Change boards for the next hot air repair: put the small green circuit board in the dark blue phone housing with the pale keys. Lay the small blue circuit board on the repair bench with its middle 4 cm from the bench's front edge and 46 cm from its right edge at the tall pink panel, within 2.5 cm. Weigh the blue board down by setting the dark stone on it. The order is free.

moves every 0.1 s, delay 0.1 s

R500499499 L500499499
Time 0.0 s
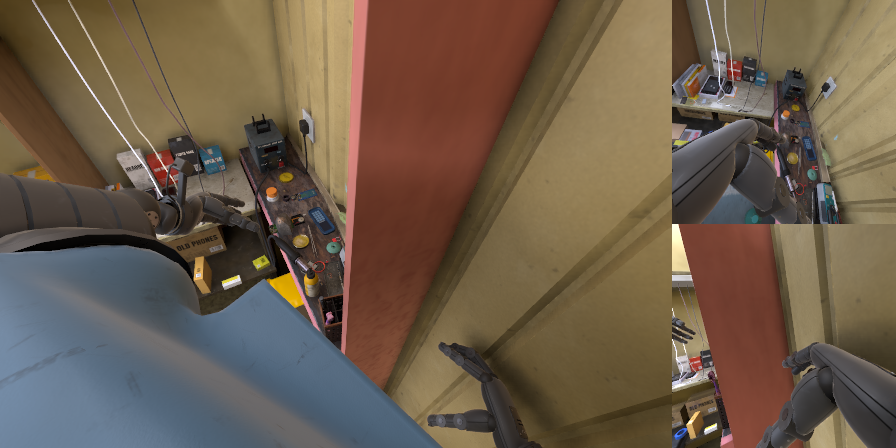C549 R545650287433560545532469589096t517487622i529606624m506607625r482607621e570615170 L452619358576562520551462423096t517513622i529394624m506393625r482393621e400597257

Lm500502500
Lm500519499r501511502
Lm500544486r504542495
Li500501500m500555464r505563468
Lm500541457r504551450
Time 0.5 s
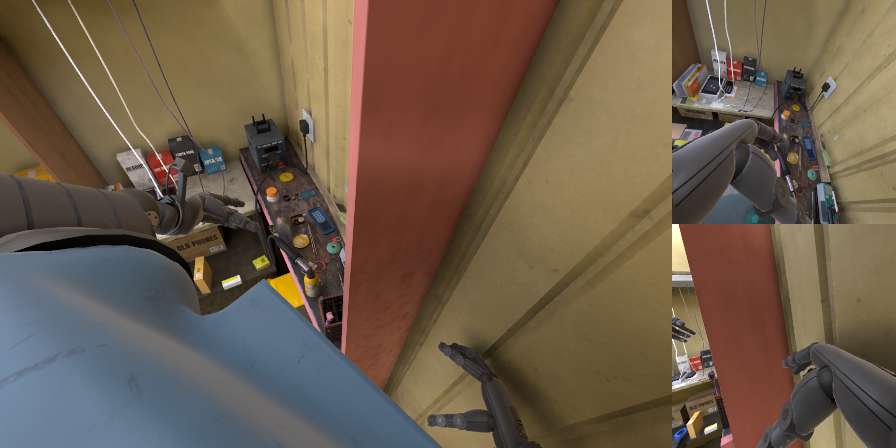C549 R545650287433560545532469589096t517487622i529606624m506607625r482607621e570615170 L452619358576562519551462423080t517513622i529395624m506438610r486437614e400597257

Lr501524457
hold
Lm500501494r500501493
Li500501501m500500495r500499495
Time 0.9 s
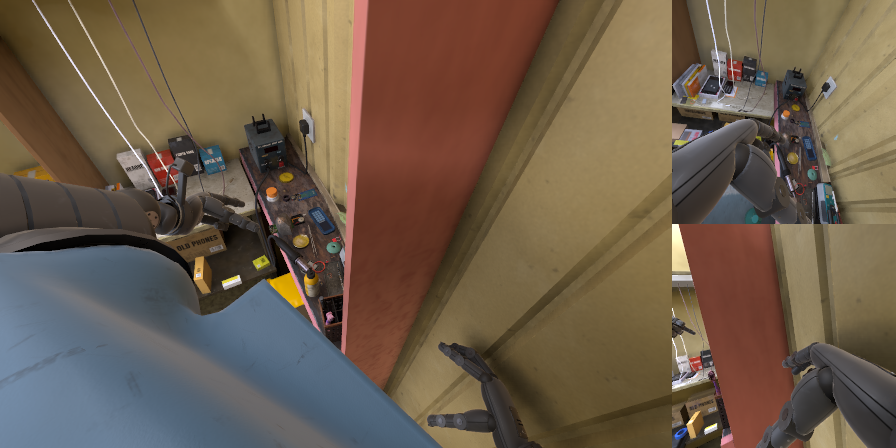C549 R545650287433560545532469589096t517487622i529606624m506607625r482607621e570615170 L452619358576562519551462423071t517513622i529395624m506456579r487461571e400597257

L501499500501501501500t500494502i499511502r500499496
L501499502501502502500t500489502i498516502
L501499505503504505500t500488501i499513500
L502499508505507508500t500488500i499508499
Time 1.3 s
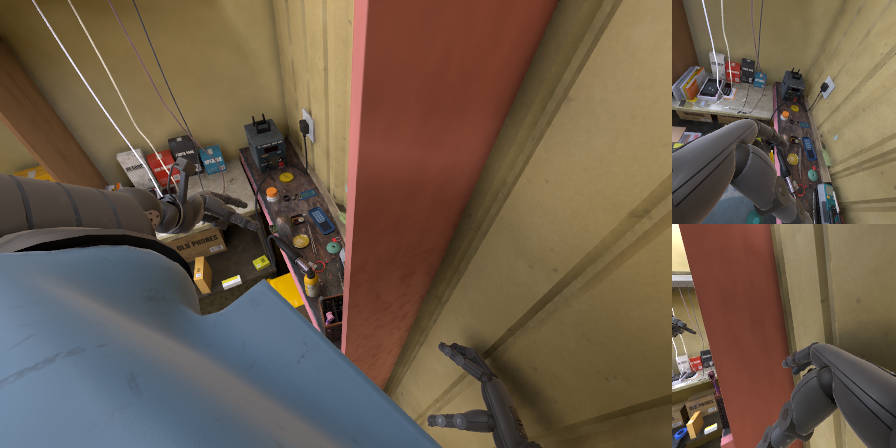C549 R545650287433560545532469589096t517487622i529606624m506607625r482607621e570615170 L452619359574564518550465420053t517503624i527410625m506456575r487460567e399596259

L503499511506510510500t500491500i500503500
L503499513506511512500i500507500r500500499
L503500514506511513500t501485500i499516499m500500497r500500497
L503500514507512513500t500497500i500503500m500500499r500500499
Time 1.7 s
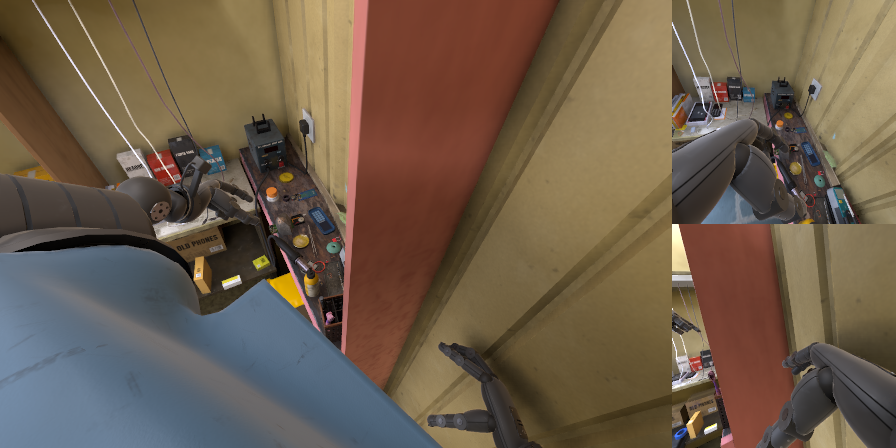C549 R545650287433560545532469589096t517487622i529606624m506607625r482607621e570615169 L453620364565575513541481411037t517492624i527420625m506456574r487460566e395594268

L503500513507512513500t500502499i501494500m500500501r500500501
L503500513507511513500
L503499513507511512500
L504499513507512512500t500502500
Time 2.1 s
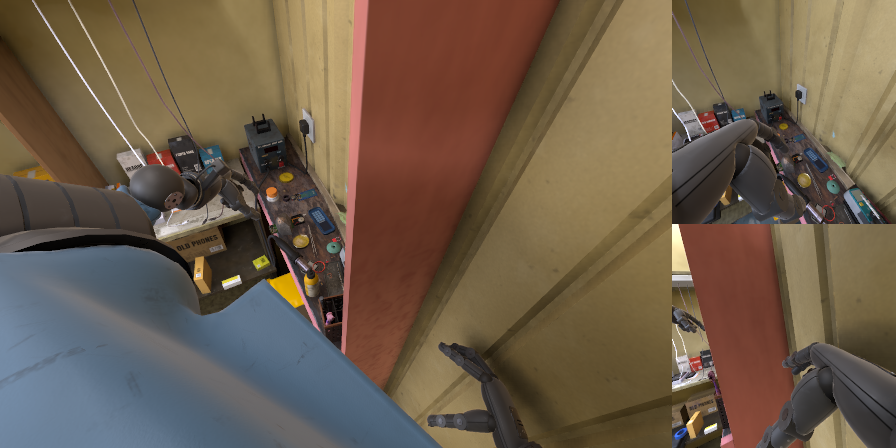C549 R545650287433560545532469589096t517487622i529606624m506607625r482607621e570615169 L454621371551585511526497403042t517493623i527414625m506456575r487460567e392591277

L504500513507512513500
L503500513507511513500
L503500512507511512500e494488520
L504499512507512512500
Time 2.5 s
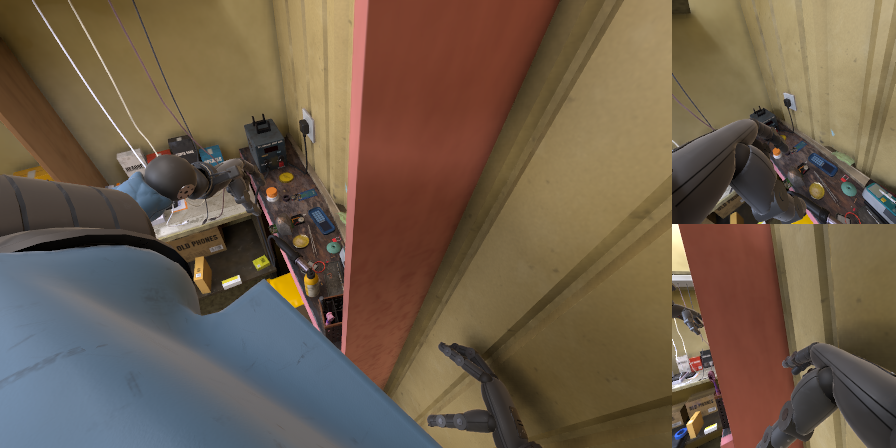C549 R545650287433560545532469589096t517487622i529606624m506607625r482607621e570615169 L455622377536592513507511401043t517495623i527414625m506456575r487460567e389586286

L504500512507512513500
L503500512507511513500
L504500511507511512500
L504500511507512512500
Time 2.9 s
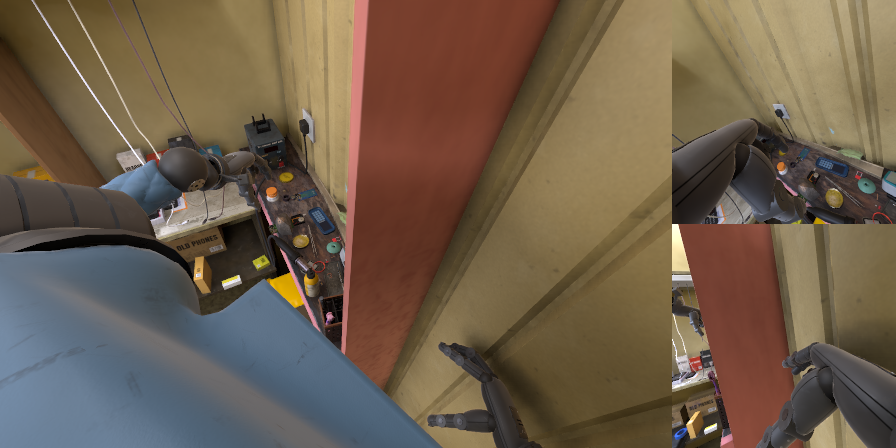C549 R545650287433560545532469589096t517487622i529606624m506607625r482607621e570615169 L456622383520596518486521403043t517495623i527414625m506456575r487460567e388581295

L503501512507512513500
L503500512507511513500
L504500512507511512500
L504501511507512512500
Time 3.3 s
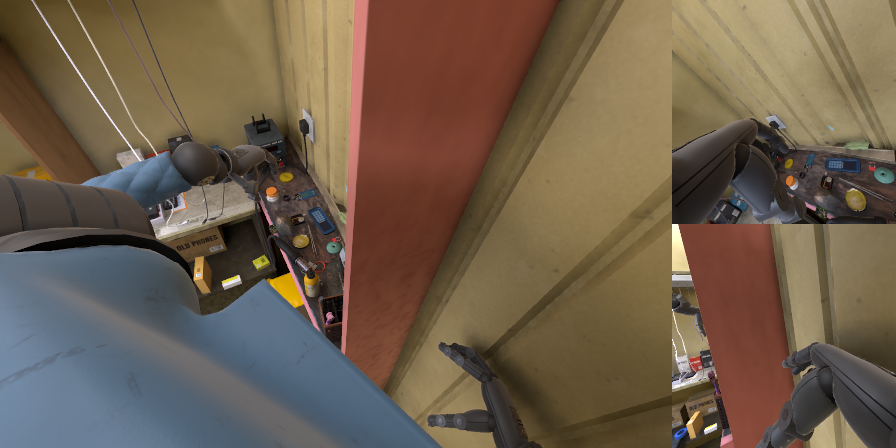C549 R545650287433560545532469589096t517487622i529606624m506607625r482607621e570615169 L457624390505597525465525410043t517495623i527414625m506456575r487460567e388576303

L503501511507512512500e501485518
L503500511507512512500e501484518
L503500511508512513500e503487517
L503501511507511513500e504488517
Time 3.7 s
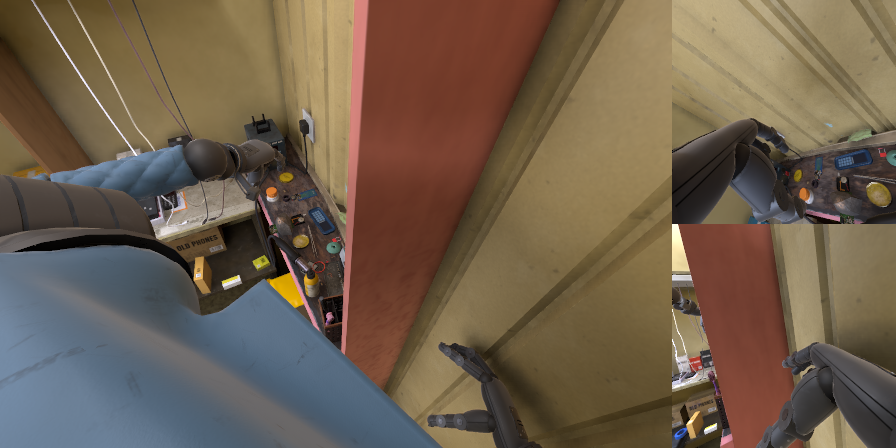C549 R545650287433560545532469589096t517487622i529606624m506607625r482607621e570615169 L458625396492593536444526421043t517495623i527414625m506456575r487460567e389570311

L503501511507511512500e504487517
L503501511507512512500e504487516
L503501510507512513500
L503501510507511513500
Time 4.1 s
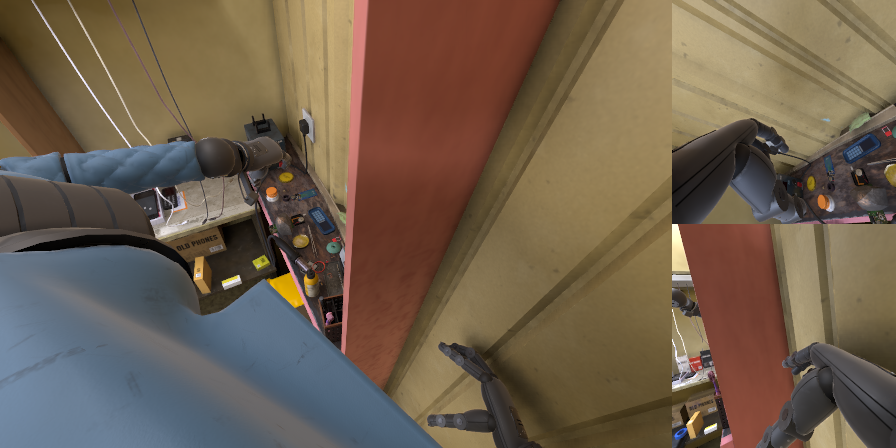C549 R545650287433560545532469589096t517487622i529606624m506607625r482607621e570615169 L458625402482586548426521435043t517495623i527414625m506456575r487460567e391564318

L502501510507511512500
L502500509506510510500
L502500506504508508500
L501499504503505505500
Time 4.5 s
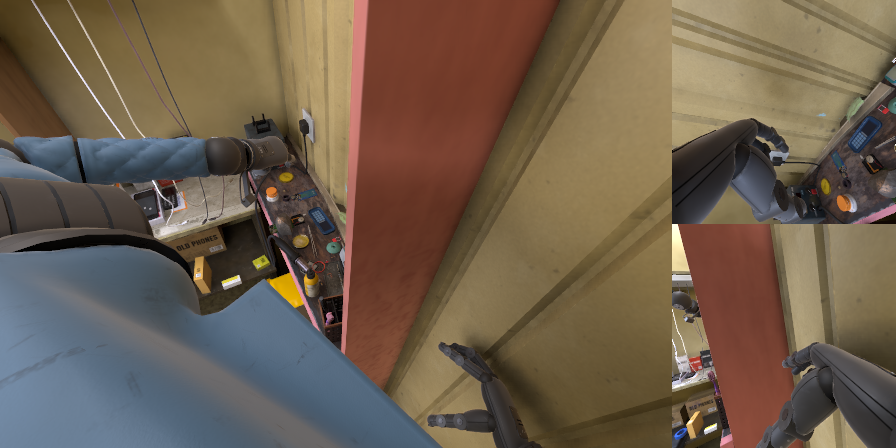C549 R545650287433560545532469589096t517487622i529606624m506607625r482607621e570615169 L459626407477578558415513449043t517495623i527414625m506456575r487460567e393560323

L501499501502502503500
hold
L500498498500500500500
hold
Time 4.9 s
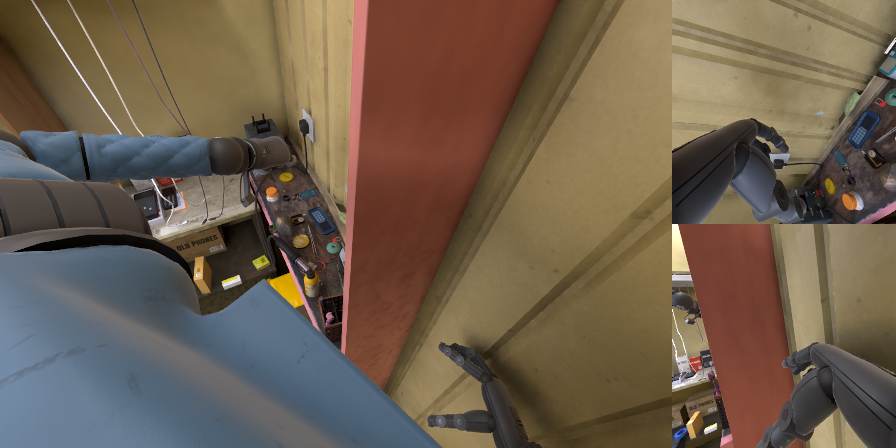C549 R545650287433560545532469589096t517487622i529606624m506607625r482607621e570615169 L459626408476577560414511451043t517495623i527414625m506456575r487460567e394560324

hold
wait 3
L500497497
L500497496
hold
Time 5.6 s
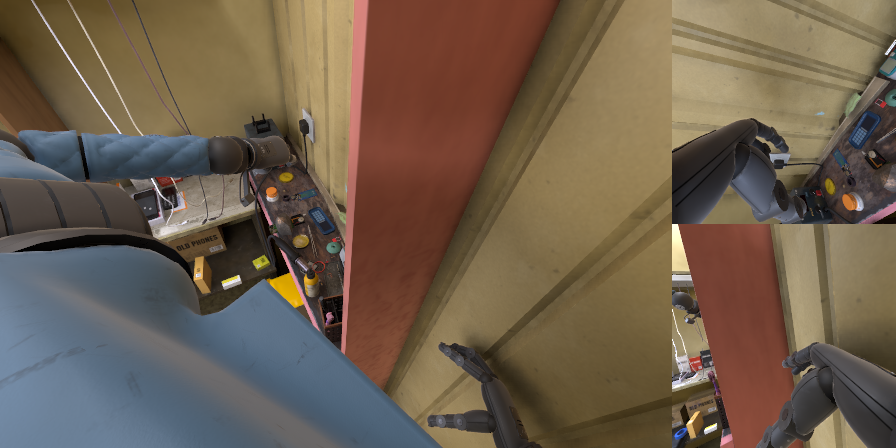C549 R545650287433560545532469589096t517487622i529606624m506607625r482607621e570615169 L459626407476577560414511451043t517495623i527414625m506456575r487460567e393560324

L500498498
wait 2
R500501498 L500500498
R500506498e501506500 L500505498e499514496
R500512498e502513500 L500511498e499525493
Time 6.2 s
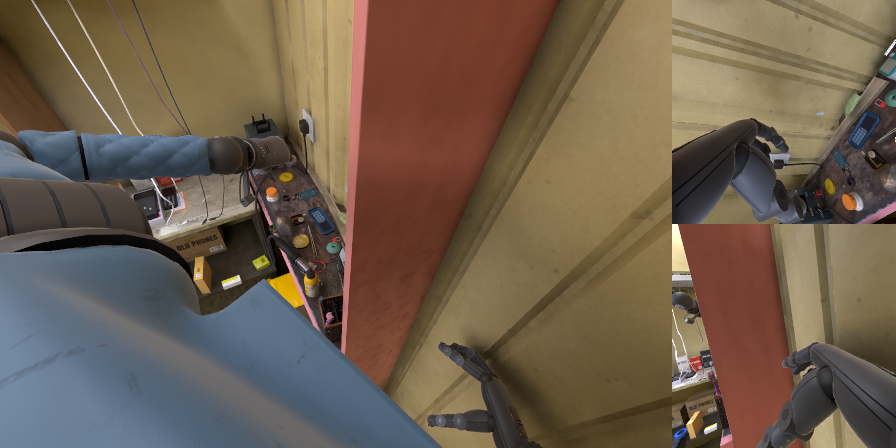C549 R545650287433559545532469589096t517487622i529606624m506607625r482607621e570616169 L459626407476577560414511451043t517495623i527414625m506456575r487460567e393562323

R500518498e502518500 L500517498e499529494
R500521499e501520501 L500520498e500531495
R501524499e501521502 L500524498e501532495
R501522498e501520501 L500521498e501528496
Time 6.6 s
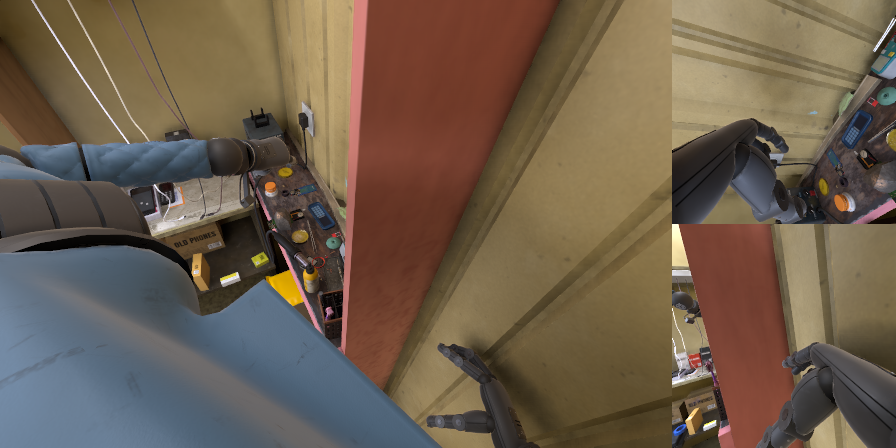C549 R545651287433560545532469589096t517487622i529606623m506607625r482607621e571616170 L459627407476577559414511451043t517495623i527414625m506456575r487460567e393567321

R500519498e501519500 L500518498e500525497
R500518498e501519500 L500517498e500524497
R500517498e501519500 L500516498e500523498
R500518498e501519500 L500517499e500523498
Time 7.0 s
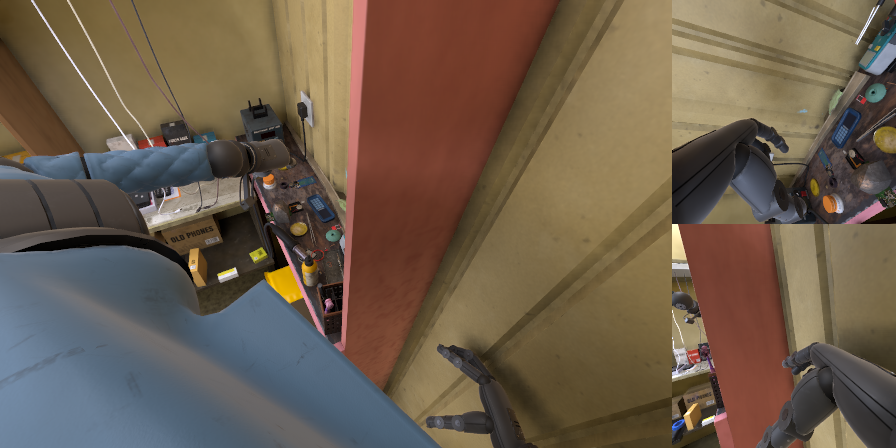C549 R545652287433560545532469589096t517487622i529606623m506607625r482607621e571616169 L459628407476577559414511451043t517495623i527414625m506456575r487460567e393570320

R500518499e501519500 L500517499e500523498
R500518499e501520501 L500518498e500523498
R500519498e501520500 L501518498e500524498
R500519498e501520500 L500518498e500524498
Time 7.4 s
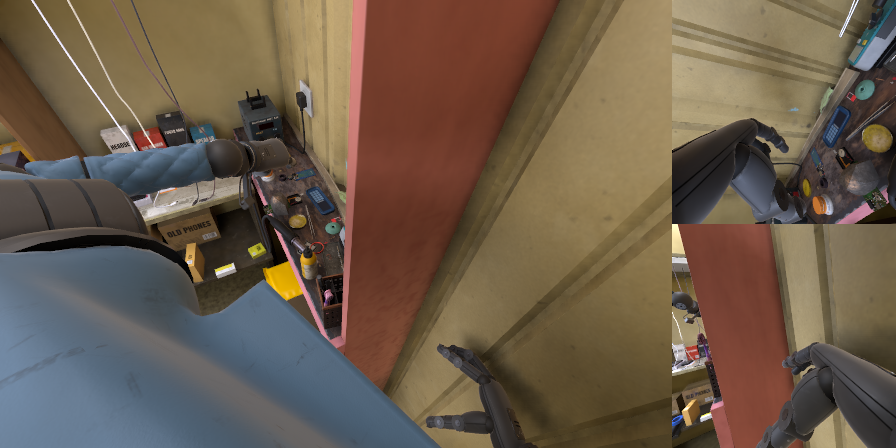C549 R545652287433560545532469589096t517487622i529606623m506607625r482607621e572616169 L459628407476577559414511451043t517495623i527414625m506456575r487460567e393571319

R500520498e501520500 L500519498e500524497
R500518499e501520500 L500518498e500524498
R500519499e501520500 L500518499e500524498
R501519499e501520500 L500519499e501525498
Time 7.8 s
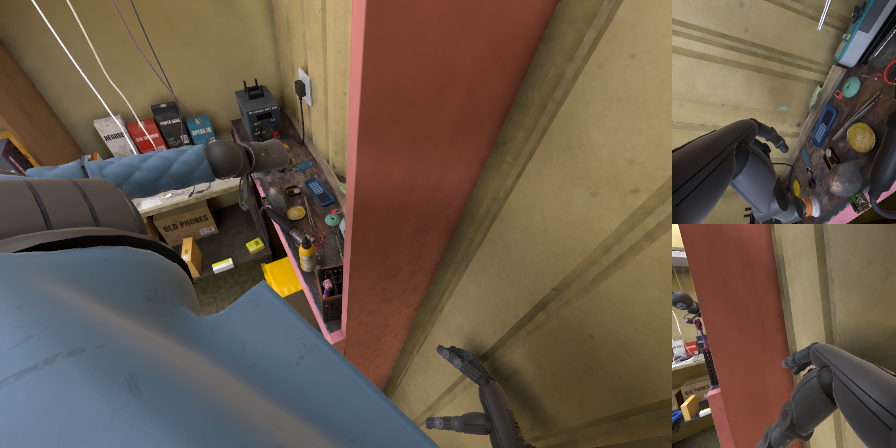C549 R545652287433560545532469589096t517487622i529606623m506607625r482607621e572616169 L459628407476577560414511451043t517495623i527414625m506456575r487460567e394573318

R501519498e502520500 L500518498e500525497
R500515498e503520499 L500514498e499523497
R500510498e502516498 L500509498e499518498
R500504498e502508499 L500503498e500511498
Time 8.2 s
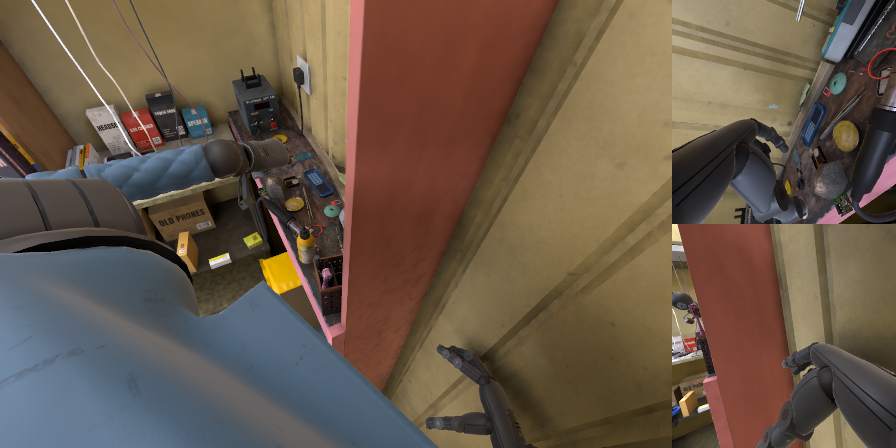C549 R544650287433559545532469589096t517487622i529606623m506607625r482607621e572615169 L458627406476577559414511451043t517495623i527414625m506456575r487460567e393574316

hold
hold
hold
hold
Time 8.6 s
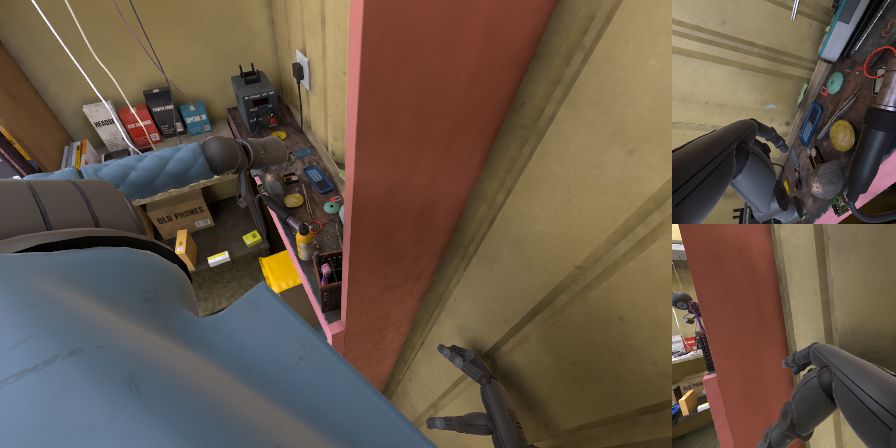C549 R544650286433560545532469589096t517487622i529606623m506607625r482607621e573614168 L458626406476577560414511451043t517495623i527414625m506456575r487460567e393573316

hold
R500500499
R500502499 L500498498
R500504498e501505500 Le499502500
R500506498e501508500 Le498503501
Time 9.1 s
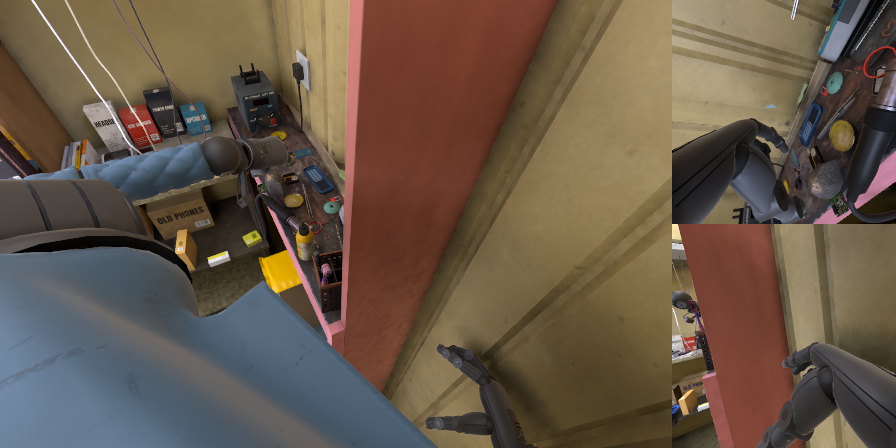C549 R544650286433560545532469589096t517487622i529606623m506607625r482607621e573614169 L458625406476577560414511451043t517495623i527414625m506456575r487460567e393573316

R500509499e501510500 L500498499e498504502
R500510499e501511501 L500497499e497504502
R500512498e501513500 Le497505501
R500513498e501515500 Le497507501
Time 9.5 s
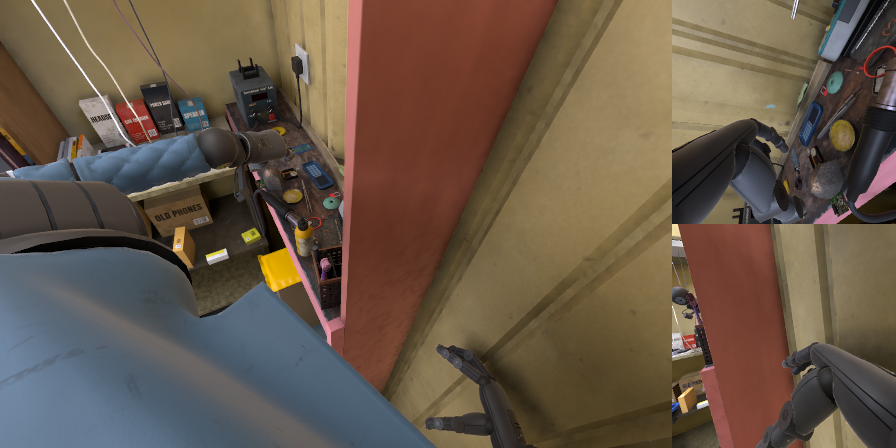C549 R544650286433560545532469589096t517487622i529606623m506607625r482607621e573614168 L458620406476577560414511451043t517495623i527414625m506456575r487460567e392570316

R500515498e501517500 Le497508501
R500517499e501518500 Le497509501
R500518499e501519501 Le497511501
R500519499e501520501 Le498513501
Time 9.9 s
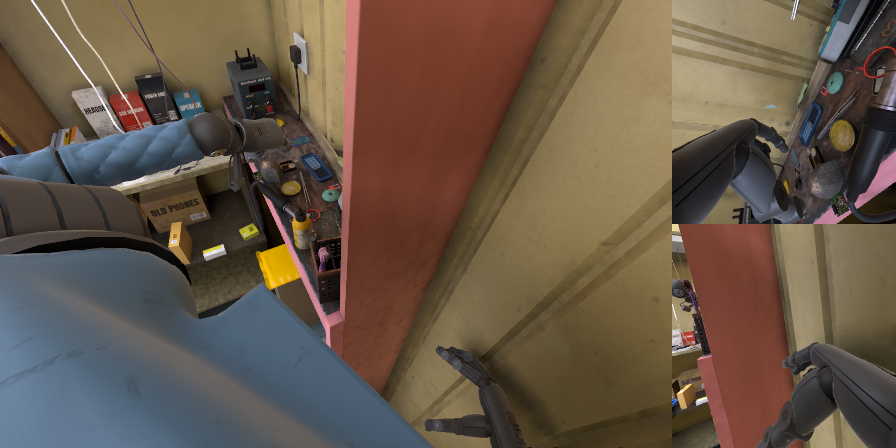C549 R543650286433560545532469589096t517487622i529606623m506607625r482607621e573614168 L458612406476577559414511451043t517495623i527414625m506456575r487460567e390566316

R500520499e501520500 Le498514500
R500521498e502520501 Le498514500
R500521498e502520501 Le499515501
R501521499e502520501 Le499516501
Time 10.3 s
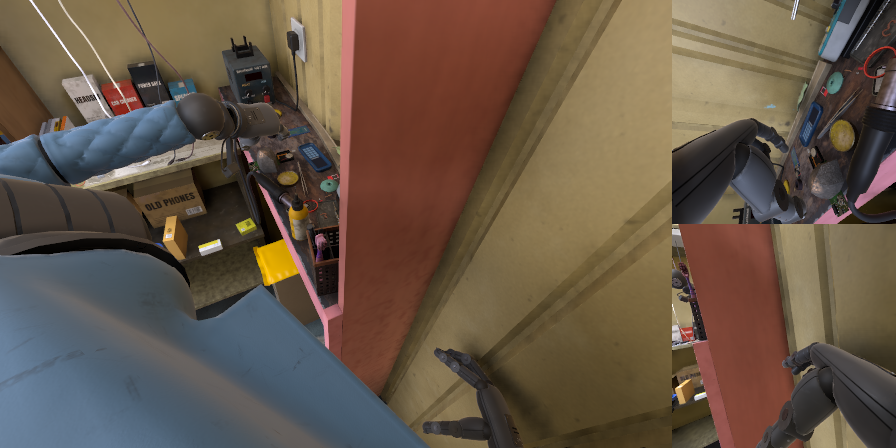C549 R543651285433560545532469589096t517487622i529606623m506607625r482607621e573614167 L457603405476577559414511451043t517495623i527414625m506456575r487460567e388564315

R501521499e502520501 Le500516501
R500521499e502520501 Le500517501
R500520499e502520501 Le500517501
R500519499e503520500 Le501517501
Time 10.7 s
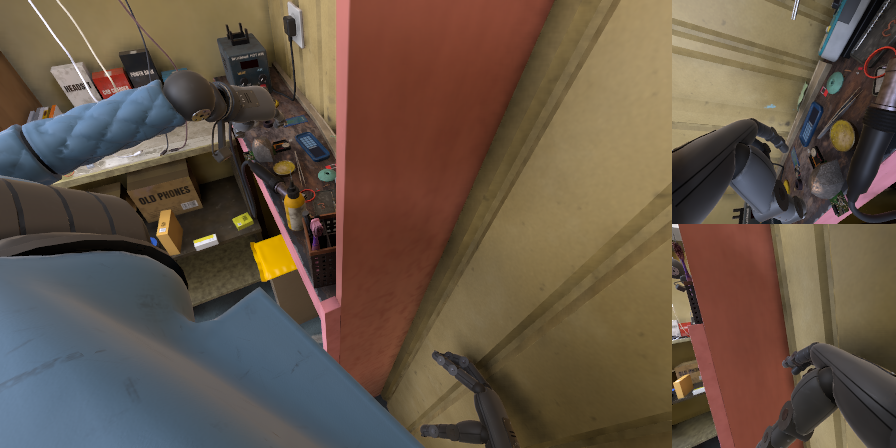C549 R542652284433560545532469589096t517487622i529606623m506607625r482607621e572613166 L456594404476577560414511451043t517495623i527414625m506456575r487460567e387562315

R500518498e503520500 Le501518502
R500518498e502520500 Le501518502
R500517499e502520500 Le502518503
R500514499e502519500 Le502517503
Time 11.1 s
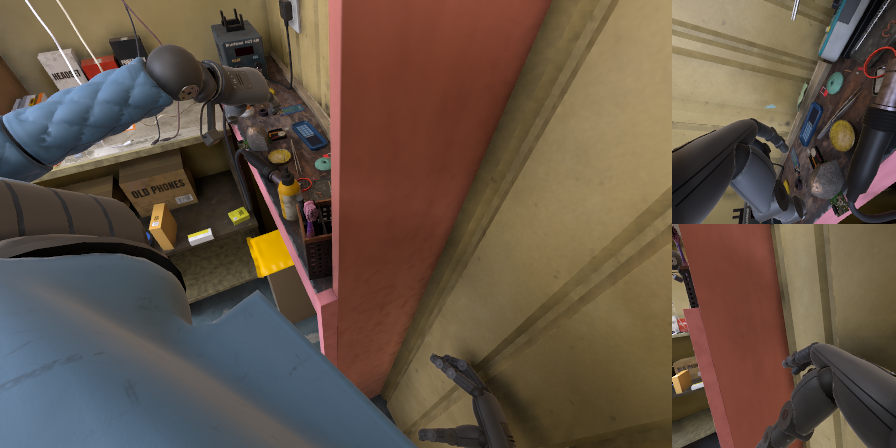C549 R540651282433560545532469589096t517487622i529606623m506607625r482607621e572613165 L454585402476577559414511451043t517495623i527414625m506456575r487460567e386561314

R500512499e502515500 Le502514503
R500511498e502512500 Le501510502
R500509499e503509501 L501499498e501508502
R500507499e503508501 Le501507502
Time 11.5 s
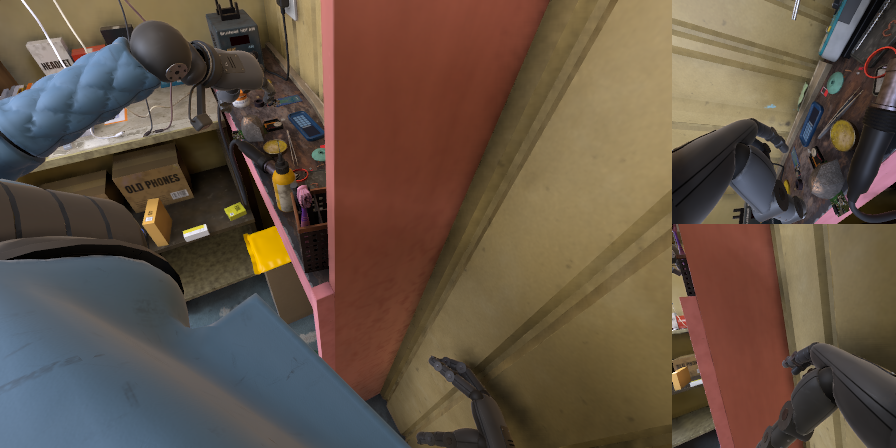C549 R539650281433560545532469589096t517487622i529606623m506607625r482607621e572613164 L453579401476577559414511451043t517495623i527414625m506456575r487460567e386560314

R500505499e502505501 L500499499
R500503499e502503501
hold
hold
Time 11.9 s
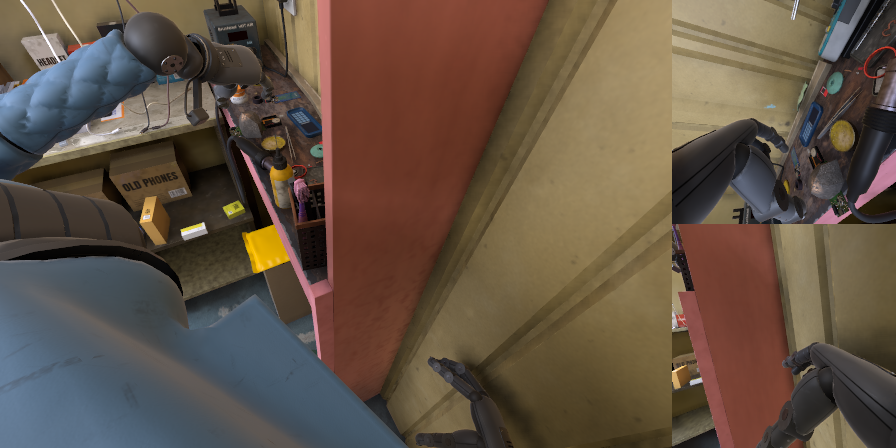C549 R539650281433560545532469589096t517487622i529606623m506607625r482607621e573612163 L453577401476577559414511451043t517495623i527414625m506456575r487460567e386560314

hold
L499504502
L498510506501499500500
L497518511
L496523515500498500500
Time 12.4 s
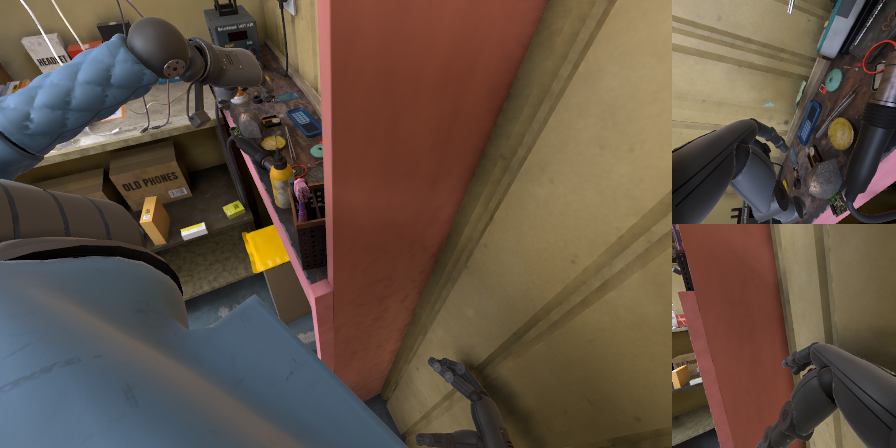C549 R539650281433560545532469589096t517487622i529606623m506607625r482607621e573612164 L452580403475576560414512450043t517495623i527414625m506456575r487460567e386560314

L496521512
L498516506
L498514502
L499513501
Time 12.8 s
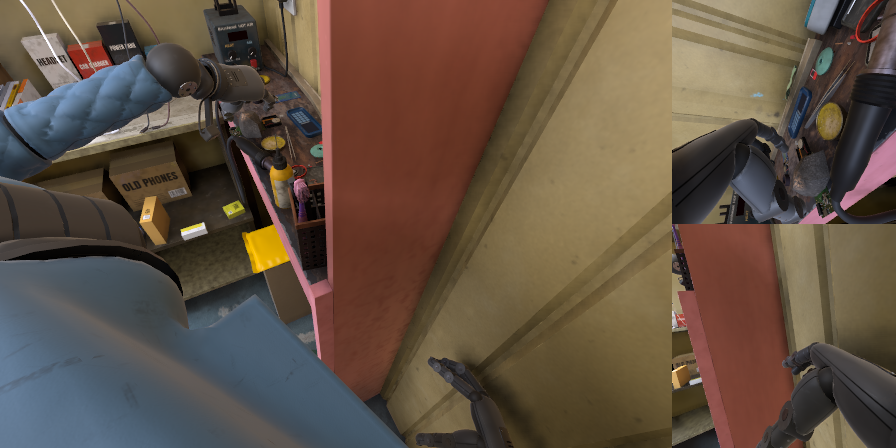C549 R539650281433560545532469589096t517487622i529606623m506607625r482607621e573612163 L451590408474577559415511449043t517495623i527414625m506456575r487460567e387560315

L499512501
L500510500
L499505499
hold
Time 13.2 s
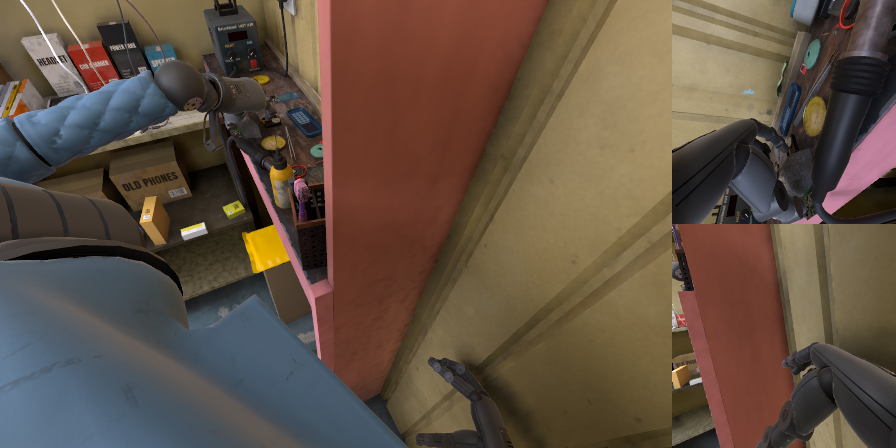C549 R539650281433560545532469589096t517487622i529606623m506607625r482607621e573612163 L451595409474577559415511449043t517495623i527414625m506456575r487460567e387561315

hold
hold
Lt500495500i500505500
hold
Lt500495500i500505500
